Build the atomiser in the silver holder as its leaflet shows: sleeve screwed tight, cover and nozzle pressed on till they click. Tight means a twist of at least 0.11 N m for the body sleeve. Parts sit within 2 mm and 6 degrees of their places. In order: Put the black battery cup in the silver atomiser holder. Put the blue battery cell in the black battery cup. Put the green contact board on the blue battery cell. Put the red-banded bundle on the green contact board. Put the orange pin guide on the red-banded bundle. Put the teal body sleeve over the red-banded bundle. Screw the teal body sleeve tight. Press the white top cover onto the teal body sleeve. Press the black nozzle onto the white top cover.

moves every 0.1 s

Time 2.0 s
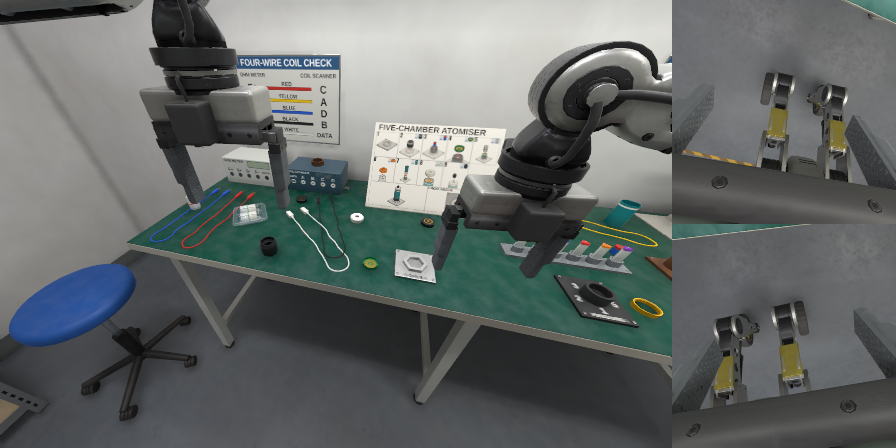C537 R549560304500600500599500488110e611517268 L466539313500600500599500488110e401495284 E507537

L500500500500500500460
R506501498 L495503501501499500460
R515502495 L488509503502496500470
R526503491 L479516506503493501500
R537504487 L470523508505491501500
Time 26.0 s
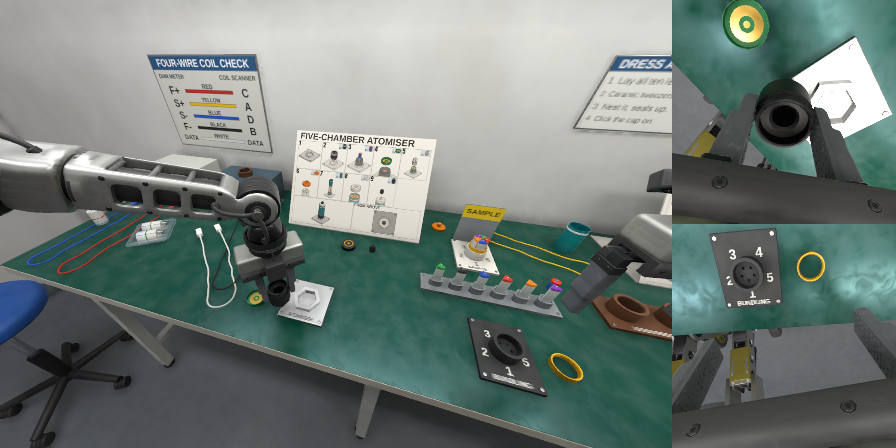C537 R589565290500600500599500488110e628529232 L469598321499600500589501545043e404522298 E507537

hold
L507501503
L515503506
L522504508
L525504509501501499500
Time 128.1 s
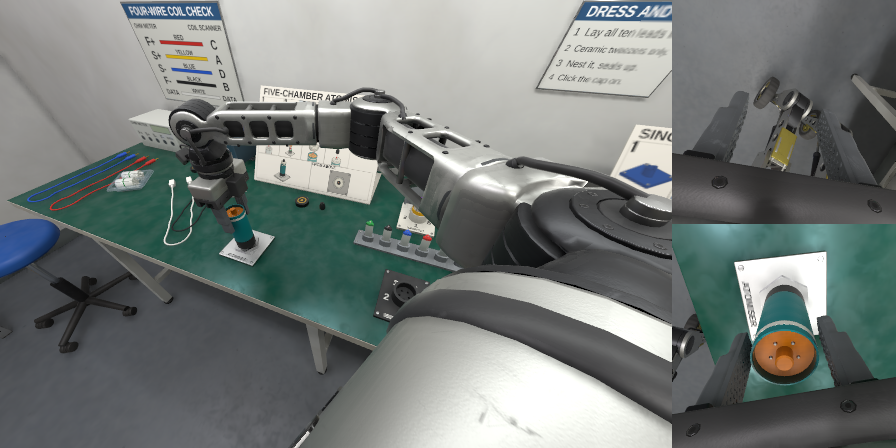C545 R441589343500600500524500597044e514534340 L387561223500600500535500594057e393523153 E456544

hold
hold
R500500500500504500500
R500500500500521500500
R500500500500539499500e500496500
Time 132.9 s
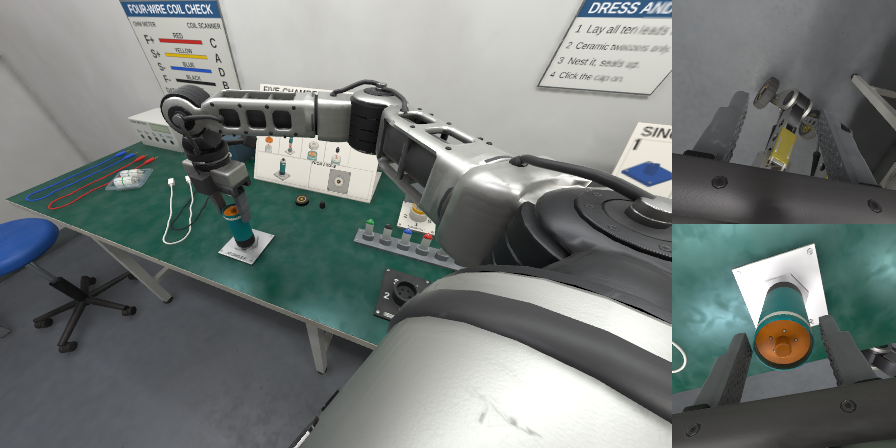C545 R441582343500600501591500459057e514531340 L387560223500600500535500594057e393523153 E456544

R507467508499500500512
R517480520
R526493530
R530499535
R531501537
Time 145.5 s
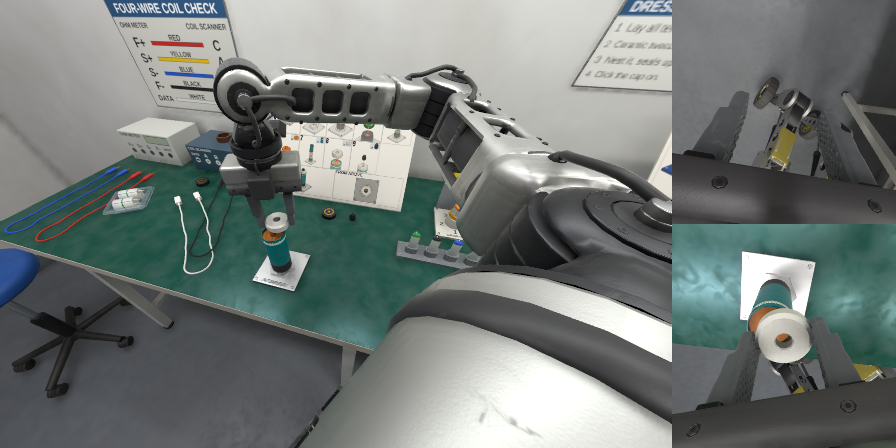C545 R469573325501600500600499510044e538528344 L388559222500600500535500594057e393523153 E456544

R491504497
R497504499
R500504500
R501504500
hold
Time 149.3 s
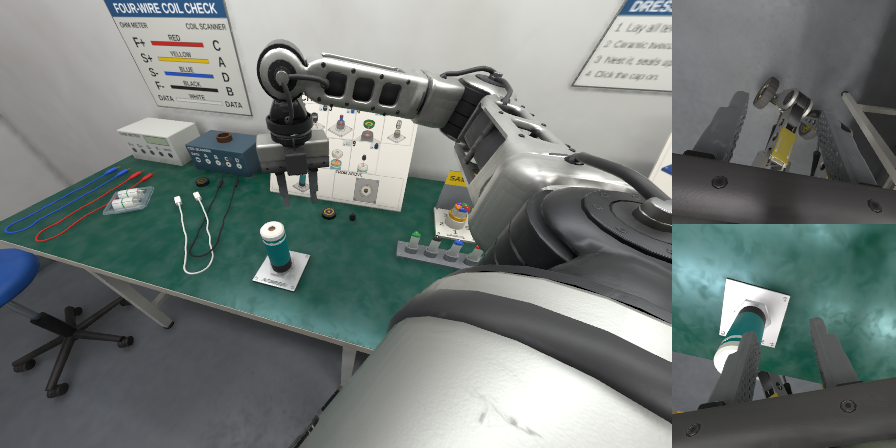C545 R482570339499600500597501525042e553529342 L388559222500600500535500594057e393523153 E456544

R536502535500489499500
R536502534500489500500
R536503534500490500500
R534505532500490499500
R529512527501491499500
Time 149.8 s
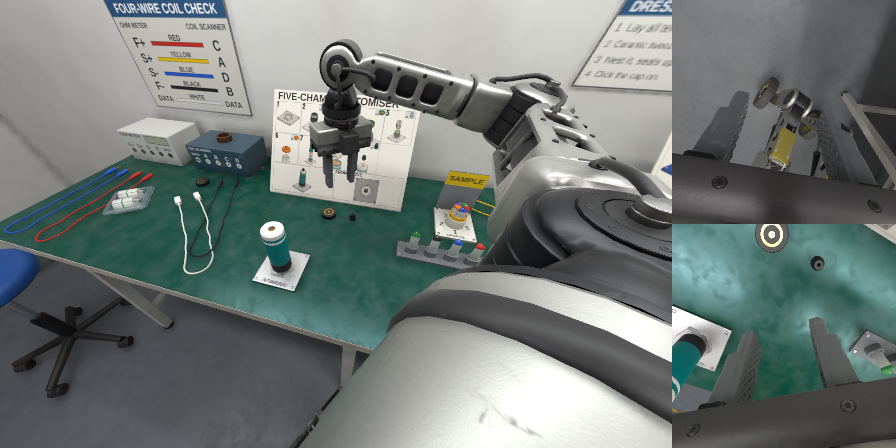C545 R502572358500600499590501544042e569530336 L388559222500600500535500594057e393523153 E456544

R523520521501493500500
R516530515500496500500
R509538509500498500500
R504542504
R501542501e499504501
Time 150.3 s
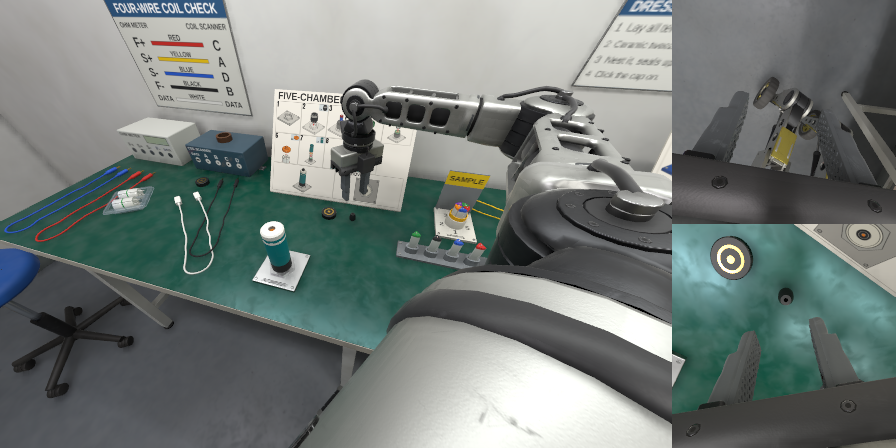C545 R510589365500600499586500551042e574533333 L388559222500600500535500594057e393523153 E456544

R500534500
R500523500
R500512499
hold
hold
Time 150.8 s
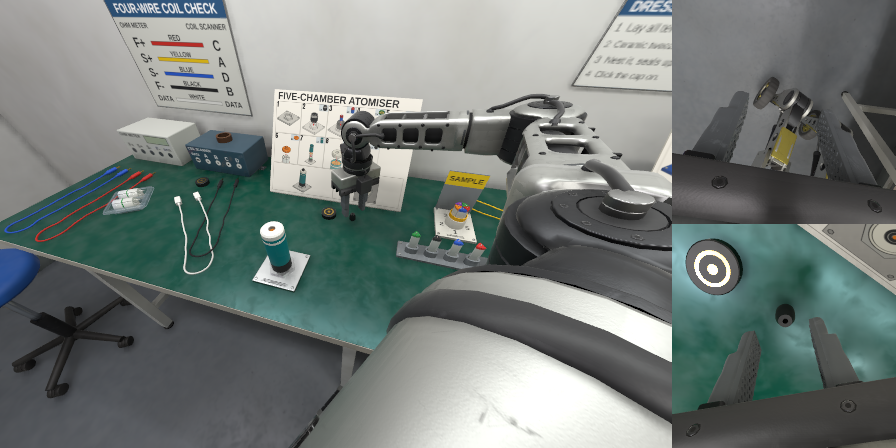C545 R510600365500600500586500551042e574535333 L388559222500600500535500594057e393523153 E456544

hold
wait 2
R500506504
R500513507
R500517505
R500516501501499499500
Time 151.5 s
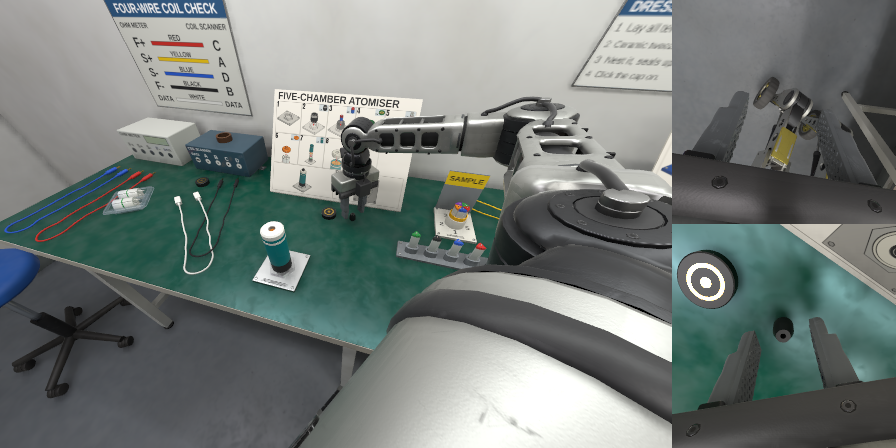C545 R510605367500600499586500550042e572536334 L388559222500600500535500594057e393523153 E456544

R500509500
R500503500500500500500
hold
R500500500500500500460
R500500499500500500460
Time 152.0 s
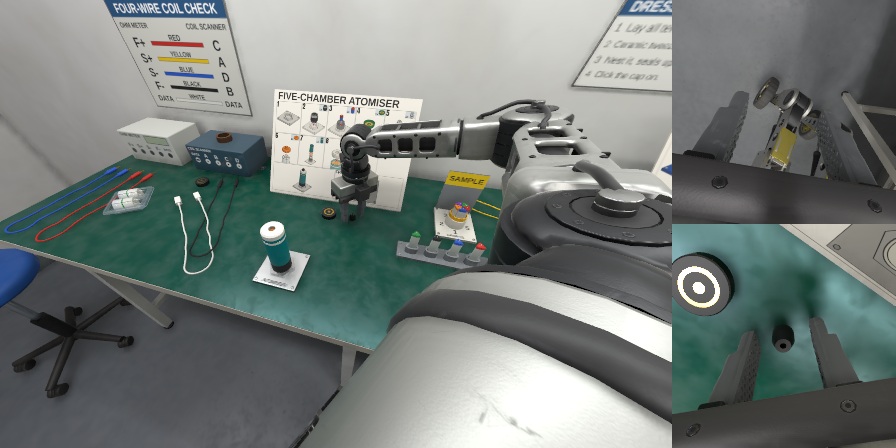C545 R510607367500600500586500551034e572536334 L388559222500600500535500594057e393523153 E456544

R500500499500500500466
hold
hold
hold
R500490501
R500479501
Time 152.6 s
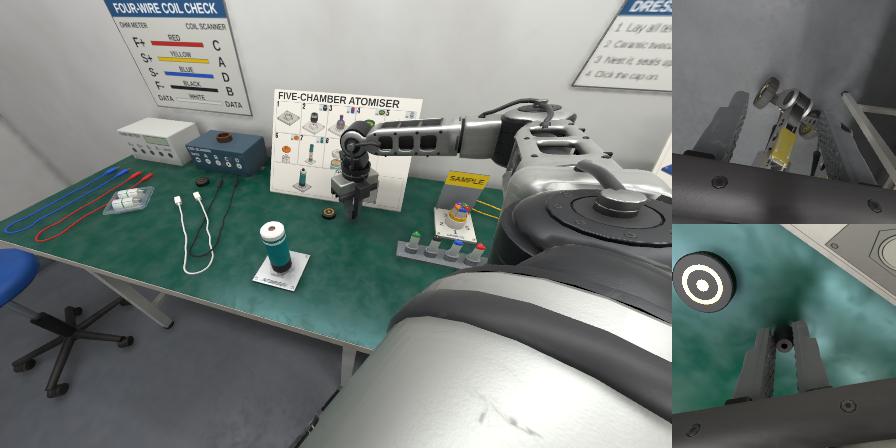C545 R510605367500600500586500551017e572536334 L388559222500600500535500594057e393523153 E456544

R500466500
R500457500
R500452499
R499451499
R496455496
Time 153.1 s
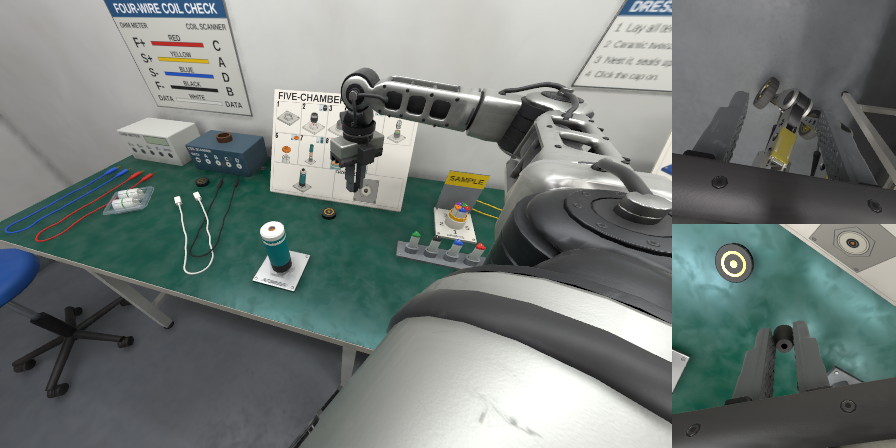C545 R509580366500600500586500551017e574532334 L388559222500600500535500594057e393523153 E456544

R491461492
R482473484
R474484476e484494507
R468492470e480494509
R465497466e476496510
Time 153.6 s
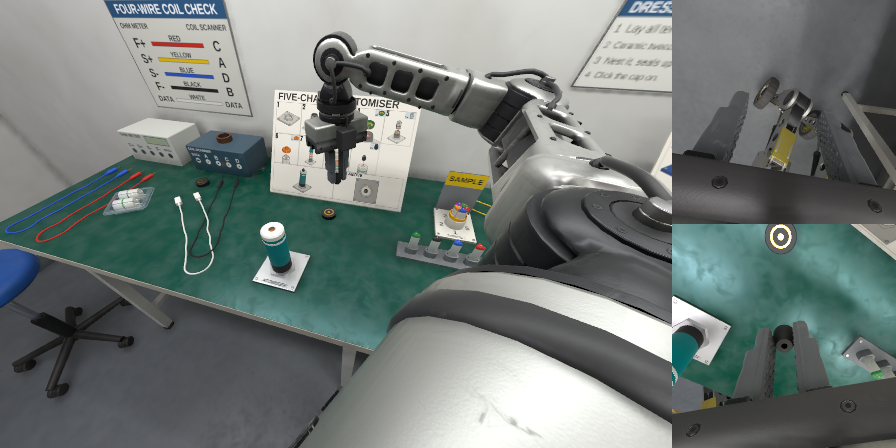C545 R498569356501600501586499551017e566529337 L388560222500600500535500594057e393523153 E456544

R463499465
R463500465
R464500466
R467500469500501501500
R475499476
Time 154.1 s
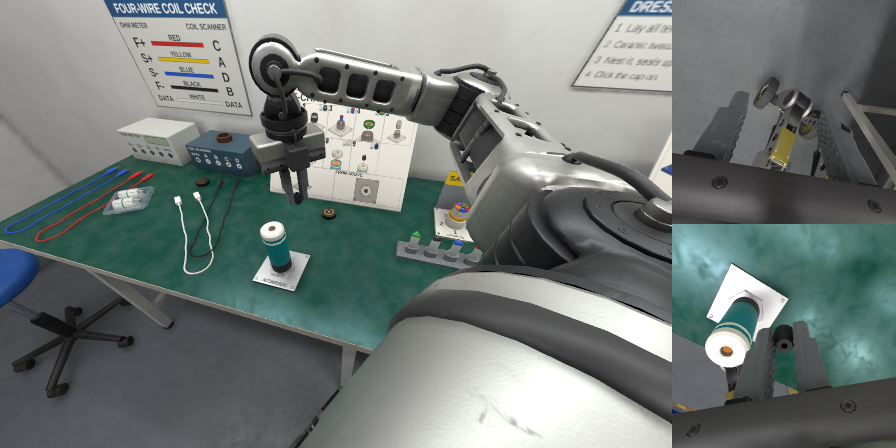C545 R478568336500600501587499550017e549528343 L388559222500600500535500594057e393523153 E456544

R483499484
R491500492499500500500
hold
R500500500
hold
R500500499
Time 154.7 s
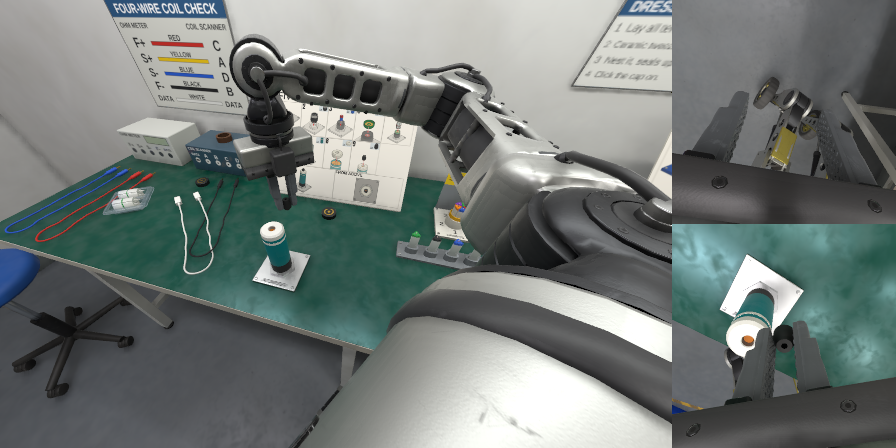C545 R474568333500600500587500550017e544528343 L388559222500600500535500594057e393523153 E456544

R496501496
R492503491
R489504486
R487504483
R488504486500500501500
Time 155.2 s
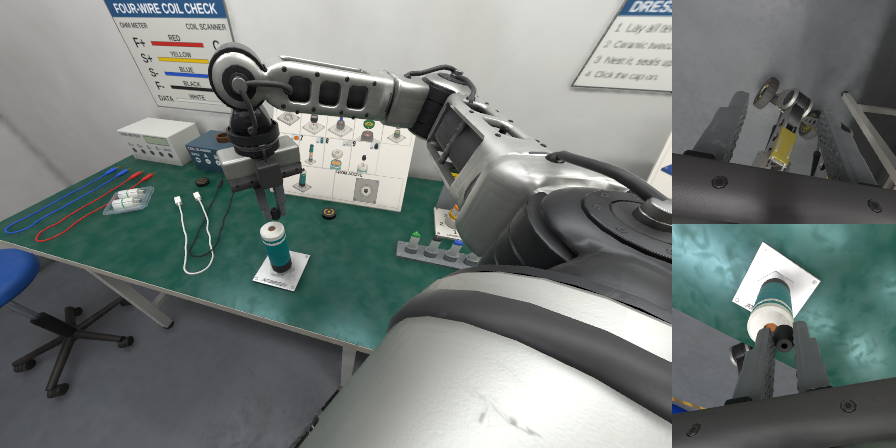C545 R469570326500600500587500550017e538528344 L388559222500600500535500594057e393523153 E456544

R491503490e492496500
R496504494e496498500
R498504498
R500505500
R500503501
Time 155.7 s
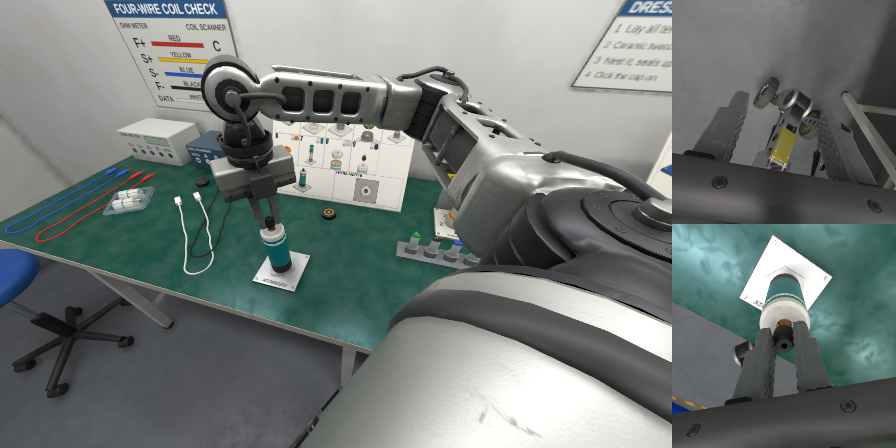C545 R467572324500600500587500550017e536529344 L388560222500600500535500594057e393523153 E456544

hold
hold
hold
R500502500
R500504500
R500505500
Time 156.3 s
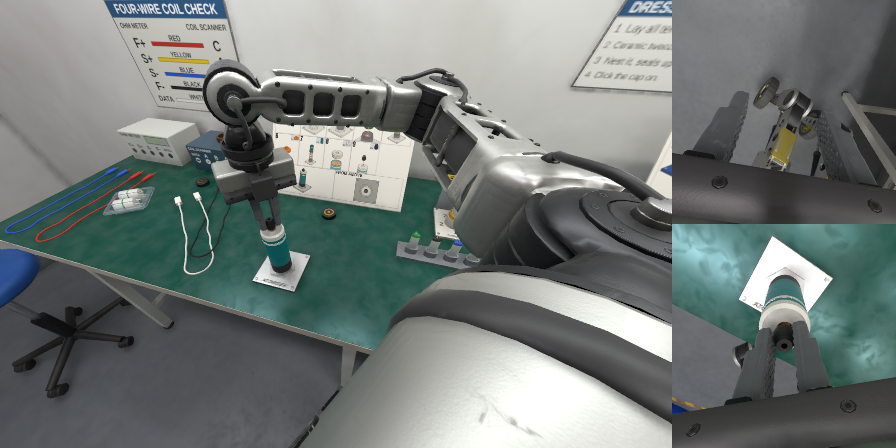C545 R467574325500600500587500550017e536529344 L388560222500600500535500594057e393523153 E456544

R500505500
R500505500
R500505500
R500505500
R500507500
R500509500500500499500
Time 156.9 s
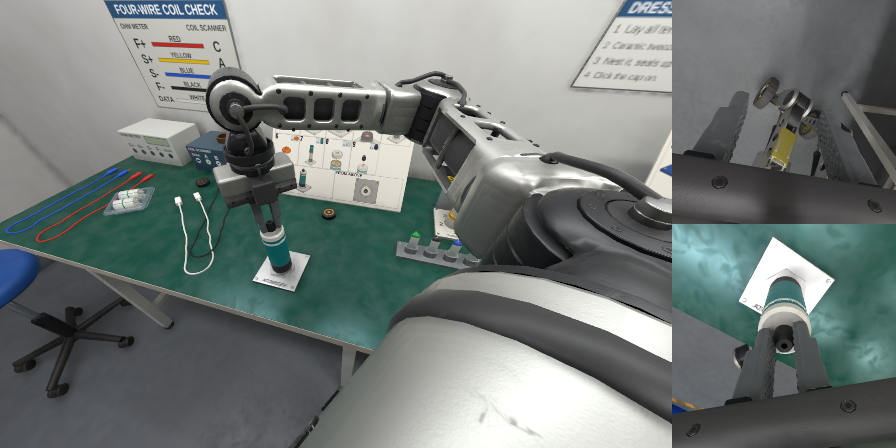C544 R467575325499600500587501550017e536530344 L388560222500600500535500594057e393523153 E456544

R501511500
R500500501500500500500
hold
R500501500500500500500
hold
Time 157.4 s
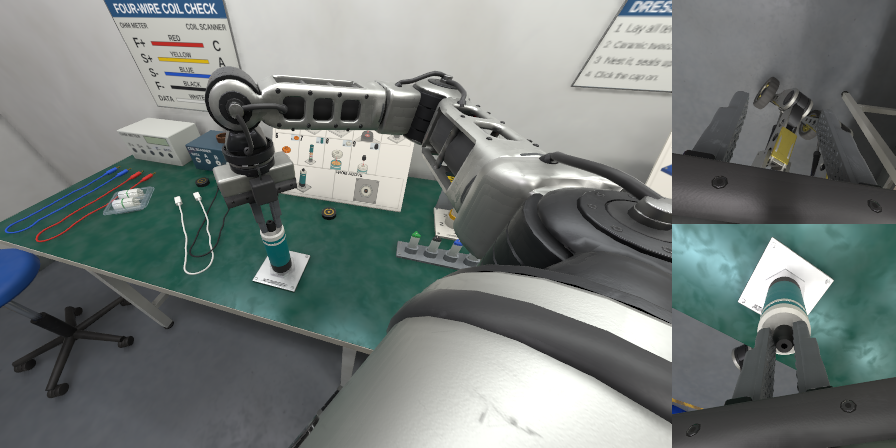C545 R467575325500600500587500550017e536530344 L388560222500600500535500594057e393523153 E456544

hold
hold
R500501500500500500513
hold
hold
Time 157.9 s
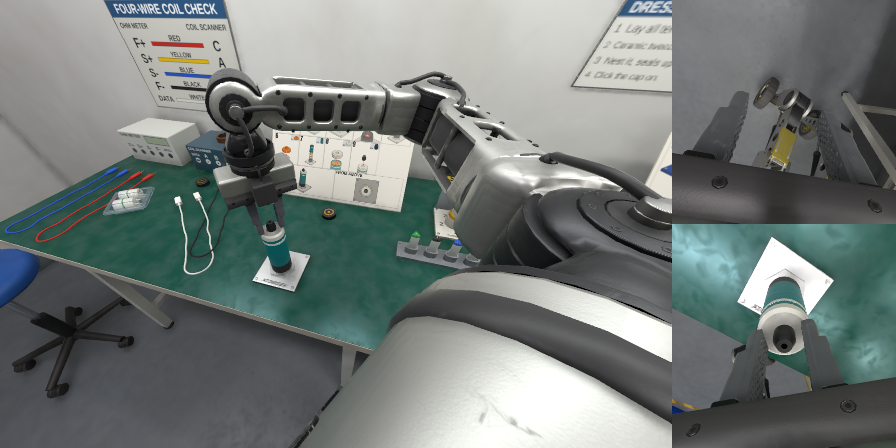C545 R467576325500600500587500550030e536530344 L388560222500600500535500594057e393523153 E456544

hold
R500499500
R500492500
R500483500500500500520
R502473497
R504464493
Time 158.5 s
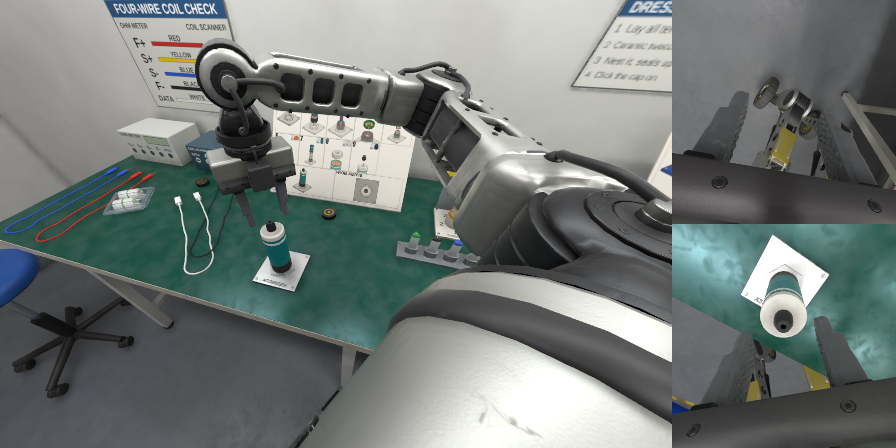C545 R468566324500600500587500550050e536527344 L388560222500600500535500594057e393523153 E456544

R507461486e500475498
R510464482e503472497
R510472484499500499500e503475496
R507481488e503480496
R503489493
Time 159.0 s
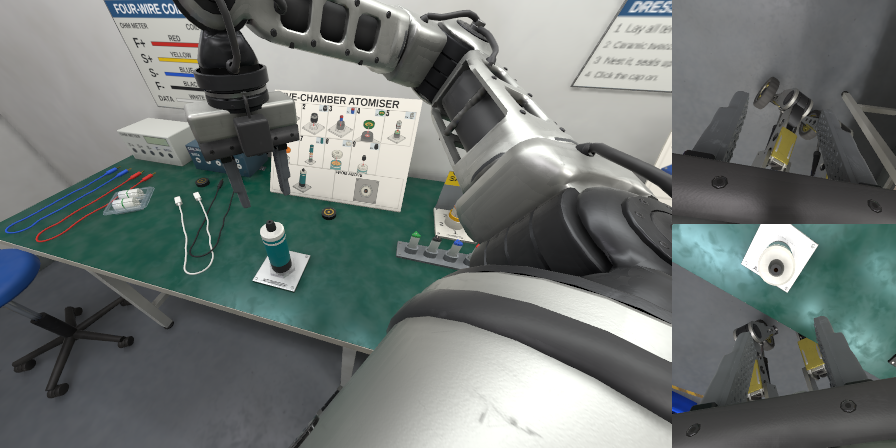C545 R472551316500600500587500550050e537514342 L388560222500600500535500594057e393523153 E456544

hold
hold
hold
hold
hold
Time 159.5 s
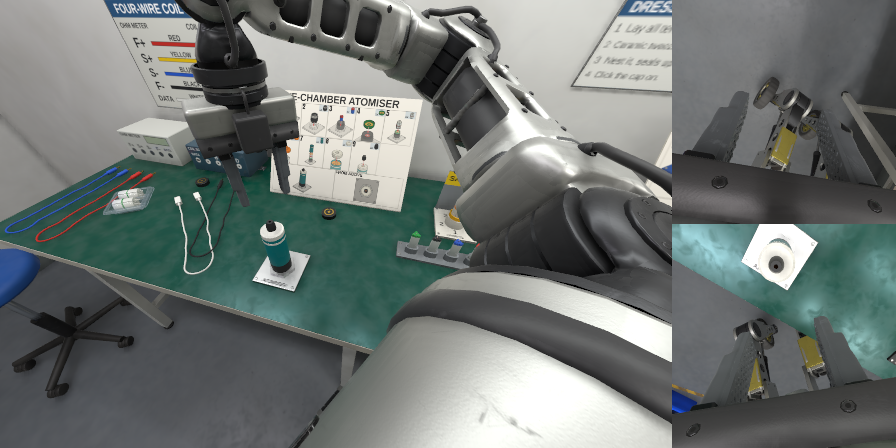C545 R472550316500600500587500550050e537514342 L388560222500600500535500594057e393523153 E456544

hold
hold
hold
hold
hold
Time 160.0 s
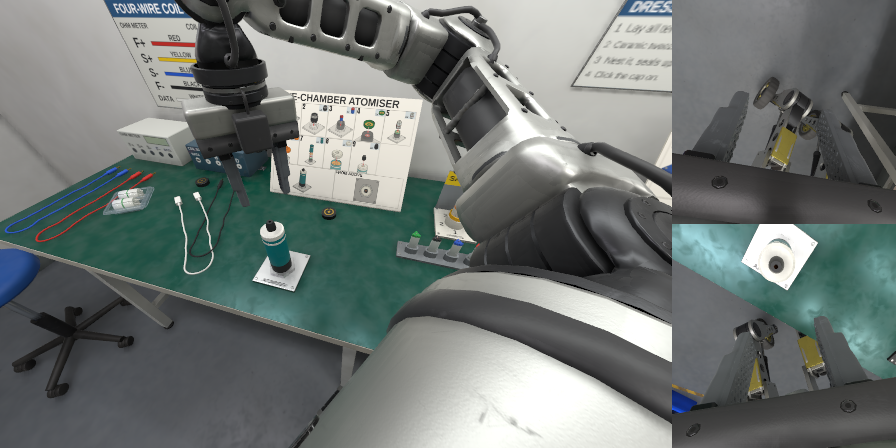C545 R472550316500600500587500550050e537514342 L388560222500600500535500594057e393523153 E456544

done
